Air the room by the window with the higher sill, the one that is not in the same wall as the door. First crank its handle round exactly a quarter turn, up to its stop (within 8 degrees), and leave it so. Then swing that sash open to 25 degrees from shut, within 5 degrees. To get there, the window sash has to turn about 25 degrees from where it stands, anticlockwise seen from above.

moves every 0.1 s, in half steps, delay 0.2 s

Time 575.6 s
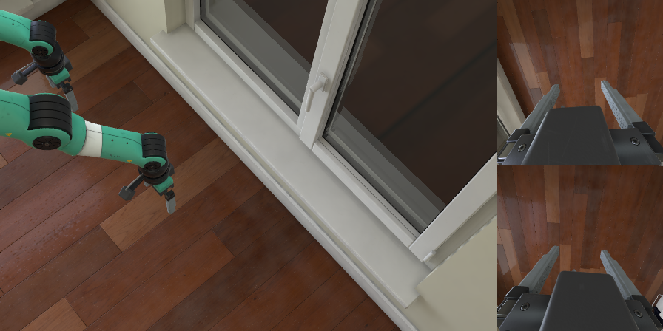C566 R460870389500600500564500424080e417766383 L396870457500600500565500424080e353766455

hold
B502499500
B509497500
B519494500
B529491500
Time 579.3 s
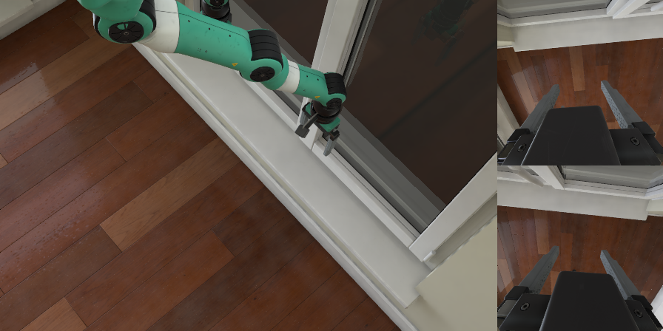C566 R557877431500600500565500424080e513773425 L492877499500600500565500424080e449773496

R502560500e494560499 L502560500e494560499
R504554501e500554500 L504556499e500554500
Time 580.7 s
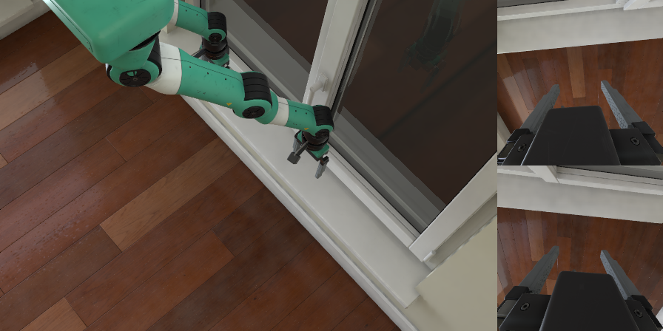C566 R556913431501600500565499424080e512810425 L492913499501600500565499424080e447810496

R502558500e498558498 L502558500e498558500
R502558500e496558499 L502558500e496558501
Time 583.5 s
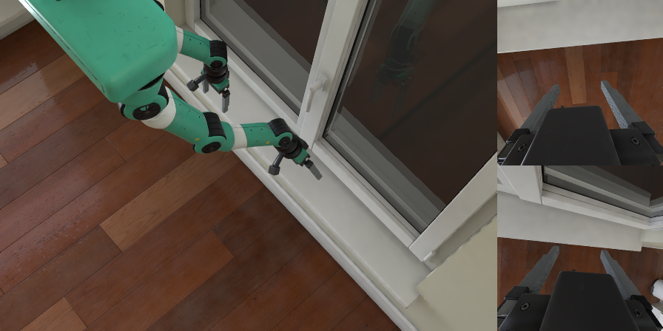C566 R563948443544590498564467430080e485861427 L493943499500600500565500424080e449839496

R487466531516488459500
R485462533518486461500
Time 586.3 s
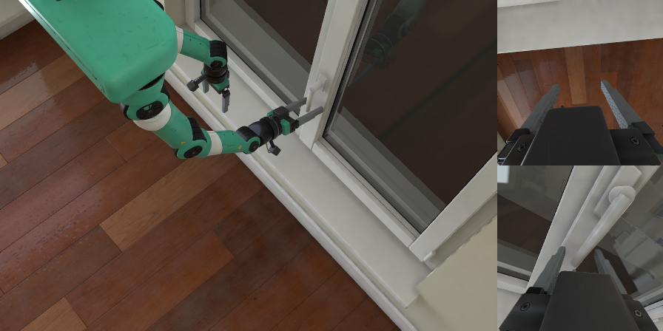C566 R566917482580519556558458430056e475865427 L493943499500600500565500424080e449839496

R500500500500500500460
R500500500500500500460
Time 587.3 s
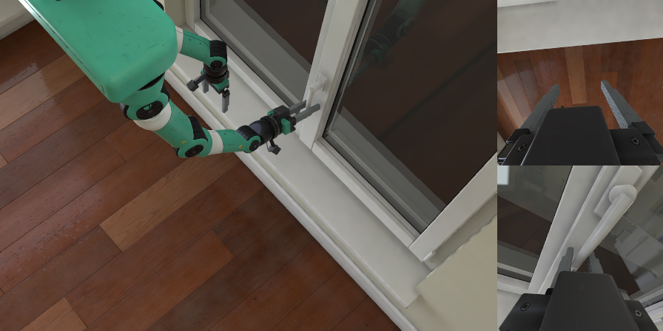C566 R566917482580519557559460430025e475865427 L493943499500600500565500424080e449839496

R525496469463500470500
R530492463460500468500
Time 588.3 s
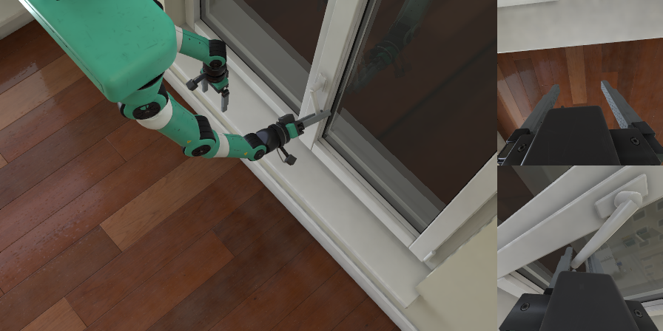C566 R573914474585511551537418456028e481863427 L492943499500600500565500424080e449839496

R531462467458504464500
R529458467457504462500
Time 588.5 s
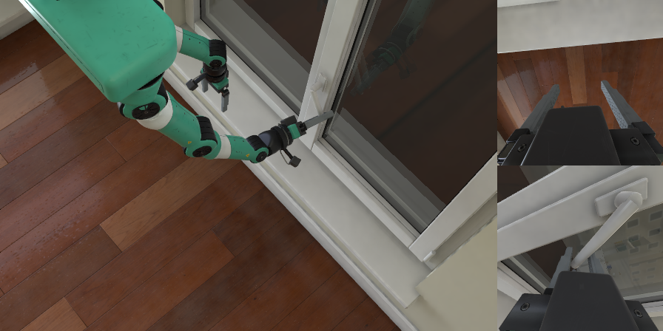C566 R575911471586509550527409468029e482863426 L492943499500600500565500424080e449839496

R527454469457502462500
R526452471457502462500
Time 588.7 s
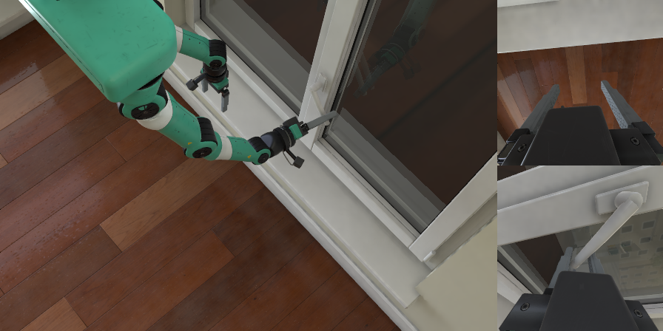C566 R577910469587507549521405475029e482863425 L492943499500600500565500424080e449839496

R524450474458502464500
R520448476459504462500
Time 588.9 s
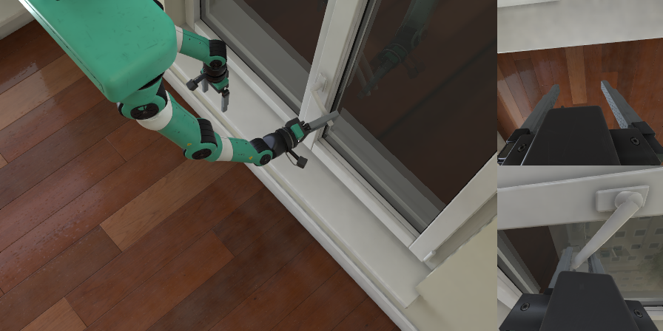C566 R579906467587504549510401489029e482863424 L492943499500600500565500424080e449839496

R519446479459504462500
R517444481459504462500
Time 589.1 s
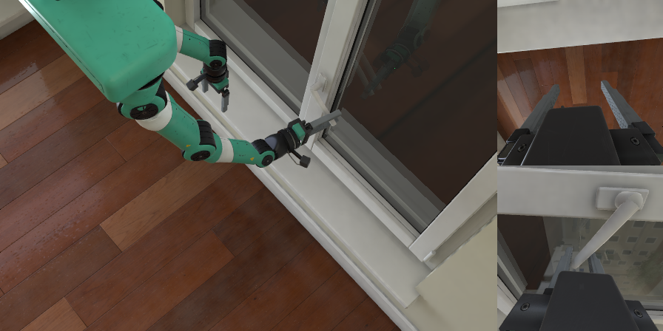C566 R580904466587502549504400497029e482863424 L492943499500600500565500424080e449839496

R514442486459502462500
R512442488459502462500
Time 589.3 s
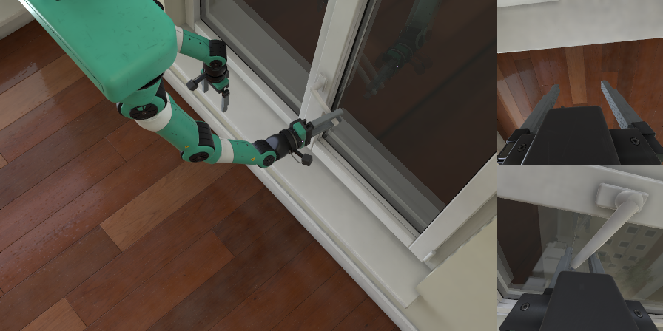C566 R581901464588499548495400507029e481863423 L492943499500600500565500424080e449839496

R511442490462502464500
R509442494471502470500
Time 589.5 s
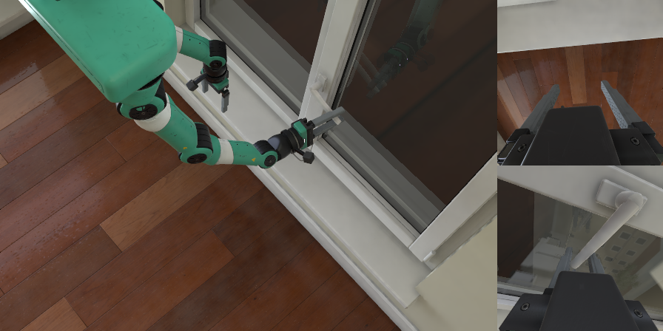C566 R582896463587496549484403520029e480864422 L492943499500600500565500424080e449839496

R508450497480502479500
R508460499
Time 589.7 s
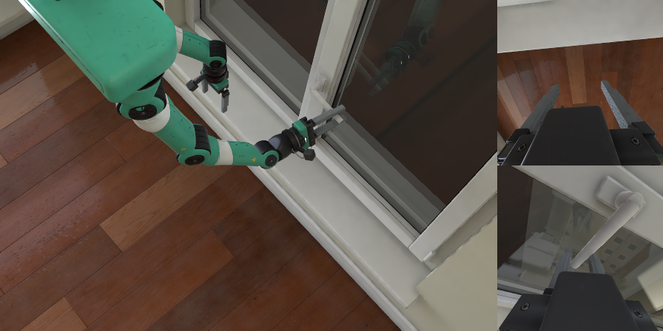C566 R582894463587494549478406528029e479864422 L492943499500600500565500424080e449839496

hold
hold
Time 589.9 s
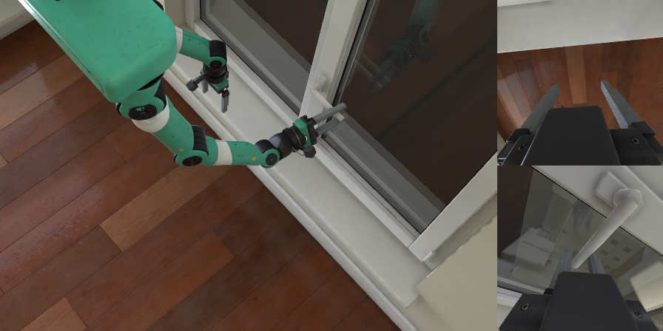C566 R582890462587492549473410534027e477865421 L492943499500600500565500424080e449839496

R506480501
R504490501500500500500
hold
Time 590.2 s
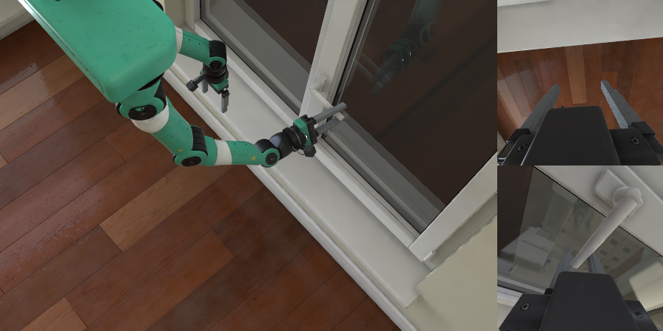C566 R582890462587492549473410534027e477865421 L492943499500600500565500424080e449839496

hold
R504490501
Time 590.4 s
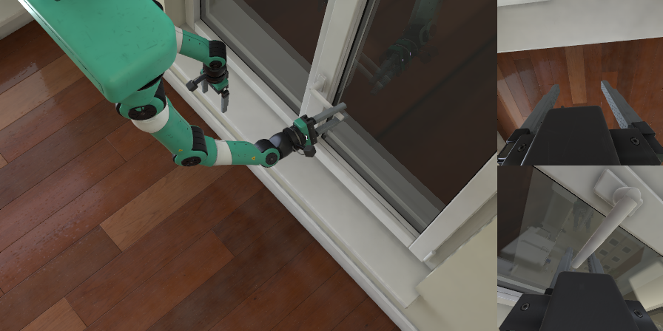C566 R582890462587492549473410534027e477865421 L492943499500600500565500424080e449839496

hold
hold
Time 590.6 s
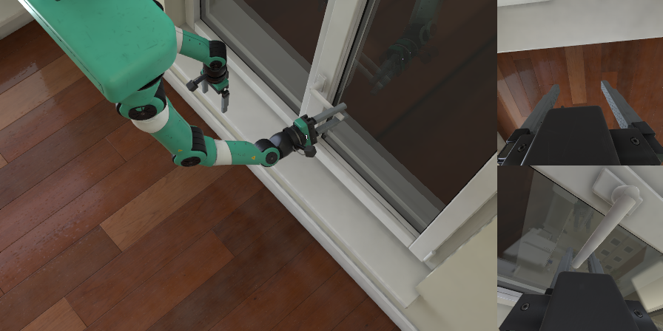C566 R582890462587493549474409533026e476865421 L492943499500600500565500424080e449839496

R504492501
R504494501
R504496501
R504498499
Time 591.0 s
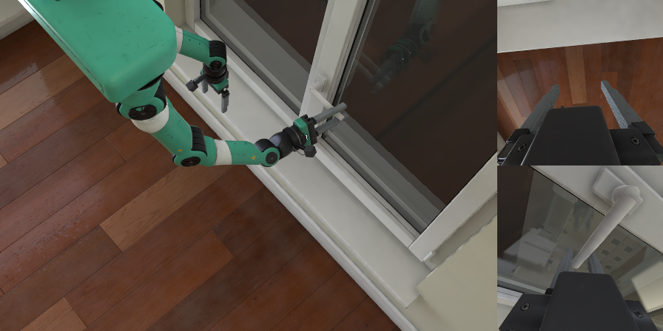C566 R582890462587493549474409533026e476865421 L492943499500600500565500424080e449839496

R504500499
R502502500
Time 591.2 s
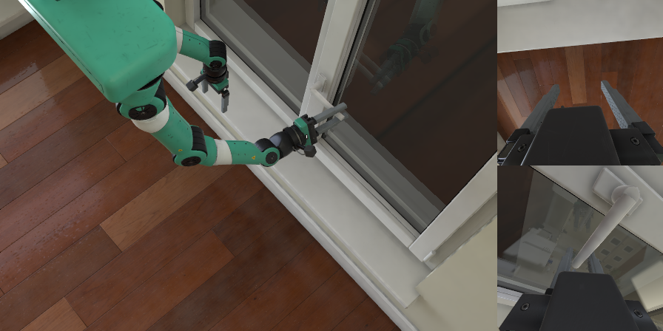C566 R582890462587493548474409533026e476865421 L492943499500600500565500424080e449839496

R502504500
R500506498
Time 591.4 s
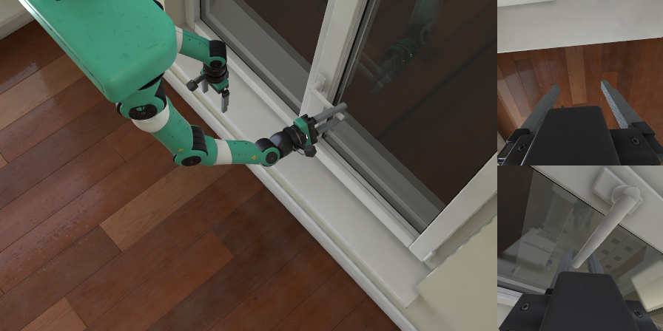C566 R582890462587493548474409533026e477865421 L492943499500600500565500424080e449839496

R495506493498496498500
R487506484500492500500
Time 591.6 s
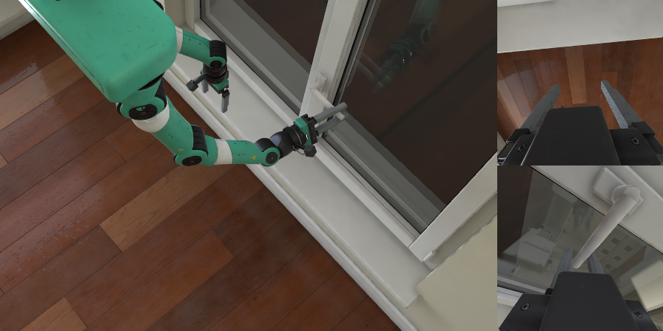C566 R583890462587492548474409533026e477865421 L492943499500600500565500424080e449839496

R475504470507488505500
R464504455512484510500
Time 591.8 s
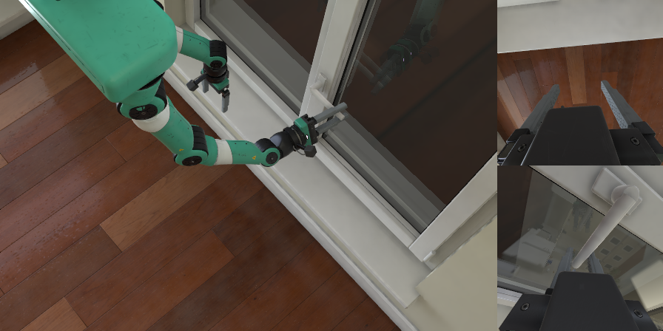C566 R582890462587492548474409532026e477865421 L492943499500600500565500424080e449839496

R453502439514482514500
R450502429517480517500
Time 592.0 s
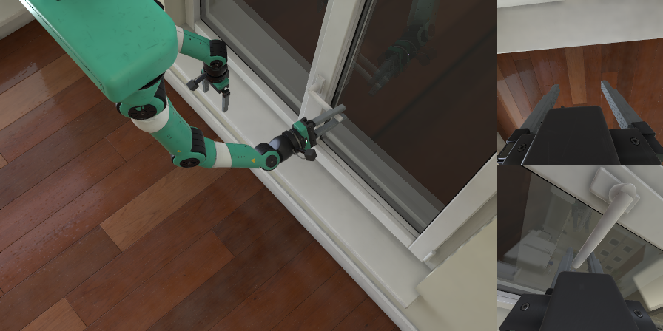C566 R580890460585492553475407527025e476865420 L493943499500600500565500424080e449839496

R448502419515478520500
R448502415516476522500
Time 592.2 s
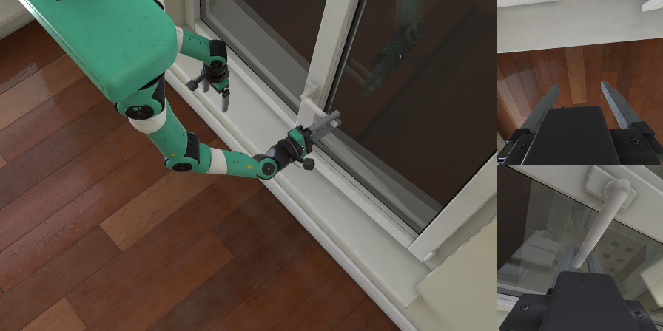C566 R577890457582493557477405522024e472866418 L492943499500600500565500424080e449839496

R449502409514474522500
R450502403513474520500
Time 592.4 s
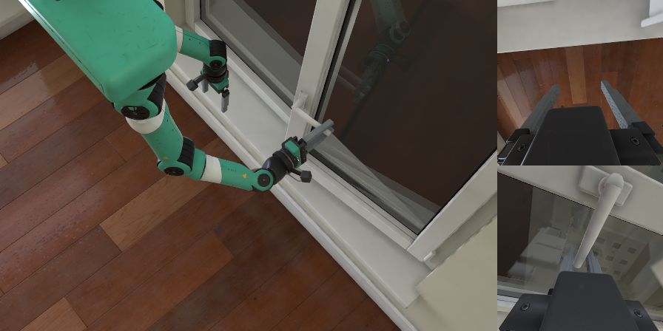C566 R570890449577496564483402514021e469867415 L492943499500600500565500424080e449839496

R456502406509476517500
R466502414506480513500
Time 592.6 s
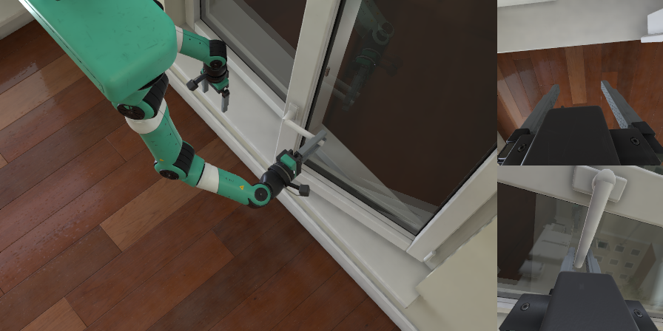C566 R565890441571498571490401508019e468867413 L492943499500600500565500424080e449839496

R477502435503484508500
R489500455503490504500
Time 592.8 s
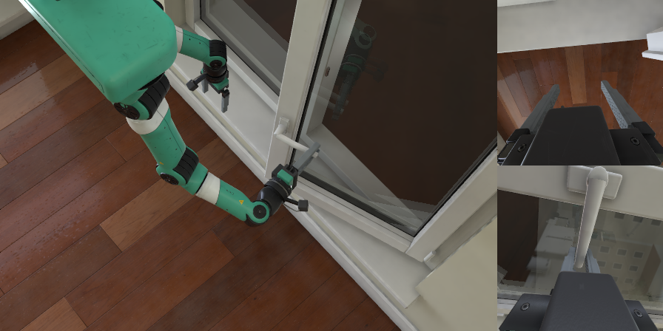C566 R561890434566499575494400505018e470867409 L492943499500600500565500424080e449839496

R498500476500494500500
R504500489500498500500
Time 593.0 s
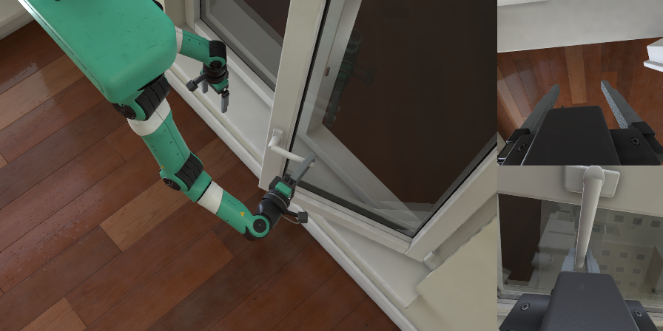C566 R557890426561500580497400502017e473865405 L492943498500600500565500424080e449839496

hold
hold
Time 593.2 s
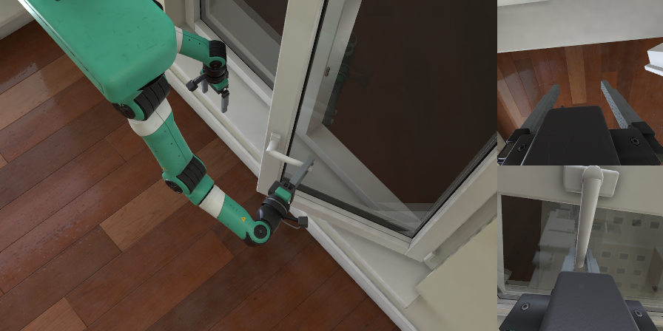C566 R556890424559501581498400502017e475864403 L492943499500600500565500424080e449839496

R508506499500502498533
hold
hold
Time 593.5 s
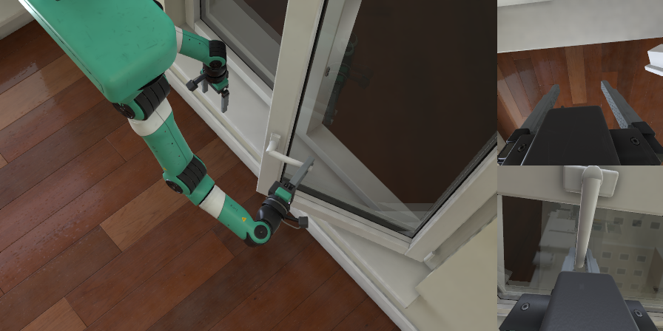C566 R556890424559501581498400502017e475864402 L492943499500600500565500424080e449839496

hold
hold
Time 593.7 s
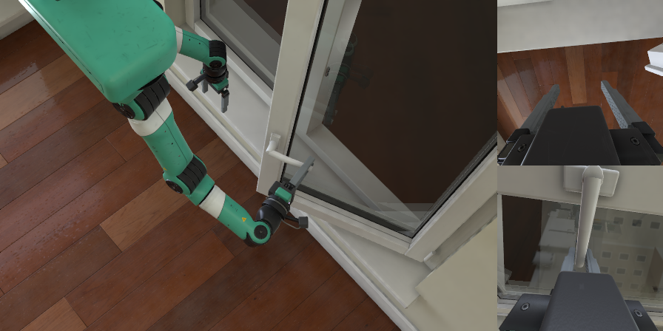C566 R557891424559501581498400502025e475864402 L492943499500600500565500424080e449839496

hold
R500502500500500500530
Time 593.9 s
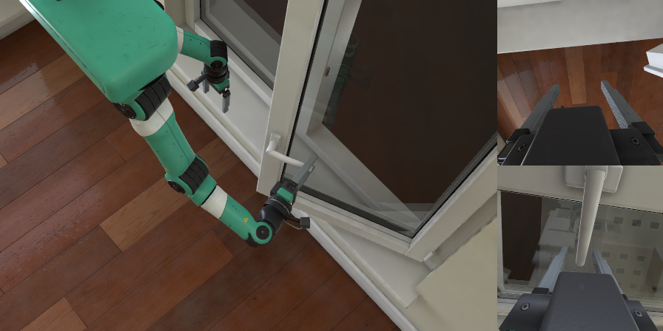C566 R558891424559500581497400502050e476864402 L493943499500600500565500424080e449839496

R490502486
R476502467
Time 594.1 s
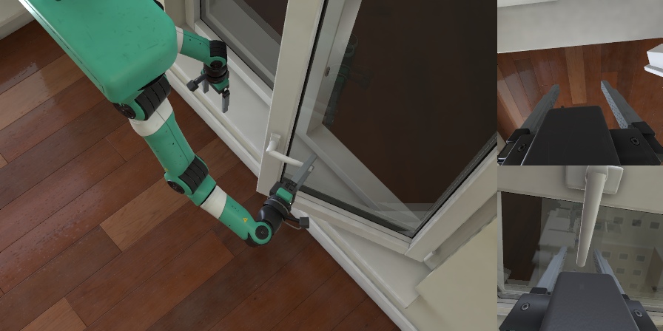C566 R558891424559500580497400502050e476864402 L493943499500600500565500424080e449839496

R458500442
R445500424
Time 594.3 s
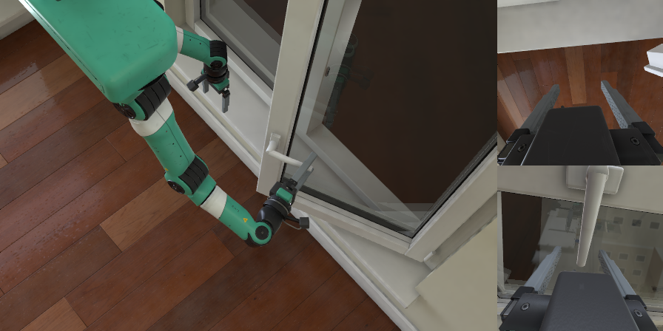C566 R557891424559500581497400502071e476864402 L493943499500600500565500424080e449839496

R443500422
R448500432
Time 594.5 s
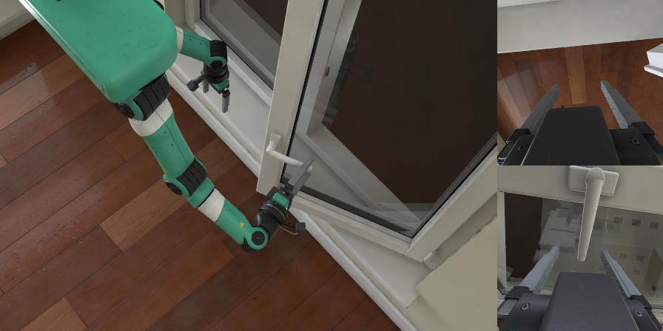C566 R554891419559500580497400502080e475864400 L493943499500600500565500424080e449839496

R464500455
hold
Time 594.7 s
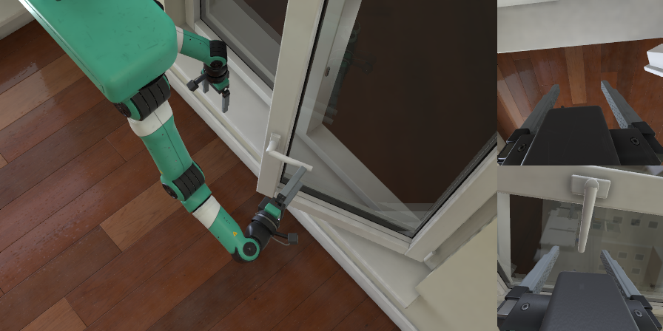C566 R549891412560500580497400502080e473864397 L493943499500600500565500424080e449839496

hold
hold
